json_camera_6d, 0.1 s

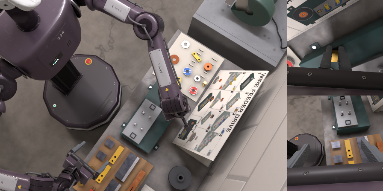R -193 229 1178, 45 -39 80, 78 61 -15, 110. L 138 87 1357, 0 22 97, -92 38 -8, 13. Base. Camera 1401, 0 -23 -97
{"right": {"position": [-0.193, 0.229, 1.178], "rotation": [0.428, -0.693, -0.581, 0.782, 0.606, -0.146], "gripper": 0.110}, "left": {"position": [0.138, 0.087, 1.357], "rotation": [0.386, 0.899, -0.208, -0.922, 0.378, -0.083], "gripper": 0.013}, "base": [0.000, 0.000, 0.000]}

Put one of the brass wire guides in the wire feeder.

{"right": {"position": [-0.193, 0.229, 1.178], "rotation": [0.428, -0.693, -0.580, 0.782, 0.606, -0.147], "gripper": 0.110}, "left": {"position": [0.137, 0.080, 1.328], "rotation": [0.386, 0.895, -0.224, -0.922, 0.378, -0.080], "gripper": 0.000}, "base": [0.000, 0.000, 0.000]}
